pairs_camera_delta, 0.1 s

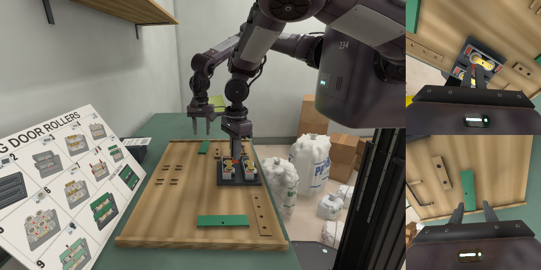R -5 -14 914, 4 93 37, -98 -3 18, 44. L 104 64 668, 3 93 36, -37 -32 87, 8. Base. Camera 1221, -4 -93 -36

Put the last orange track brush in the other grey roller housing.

R: position x=+0 y=+0 z=+0 | L: position x=+27 y=-15 z=+36 rotation rx=+0.8 ry=+13.7 rz=+5.3 grip=-8 | base forward=+0 left=+0 turn_left=+0.0
